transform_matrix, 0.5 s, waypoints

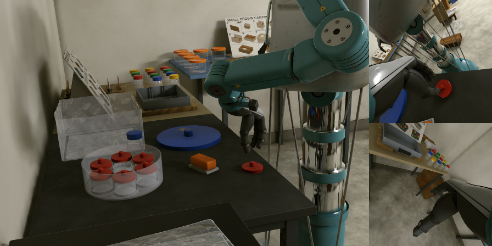R 357 -466 942, 0 0 -100, 100 0 0, 96, tips 15 -12 123, 21 106 124, 4 106 125. L 95 303 867, 0 0 -100, 9 100 0, 28, tips 15 -25 124, 24 -68 125, 6 -68 125. Base. Camera -342 1220 1262, 55 -78 -31, -83 -56 -6
right matrix: 0.000 1.000 -0.001 0.357 1.000 0.000 -0.001 -0.466 -0.001 -0.001 -1.000 0.942; gripper: 0.096; thumb: 0.015 -0.012 0.123; index: 0.021 0.106 0.124; middle: 0.004 0.106 0.125
left matrix: -0.996 0.090 -0.001 0.095 0.090 0.996 -0.003 0.303 0.001 -0.003 -1.000 0.867; gripper: 0.028; thumb: 0.015 -0.025 0.124; index: 0.024 -0.068 0.125; middle: 0.006 -0.068 0.125
base: 0.000 0.000 0.000

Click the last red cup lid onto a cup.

right matrix: 0.000 1.000 -0.001 0.356 1.000 0.000 -0.001 -0.466 -0.001 -0.001 -1.000 0.942
left matrix: -0.996 0.089 -0.001 0.096 0.089 0.996 -0.003 0.304 0.001 -0.003 -1.000 0.833; gripper: 0.017; thumb: 0.015 -0.030 0.124; index: 0.024 -0.063 0.125; middle: 0.006 -0.063 0.125
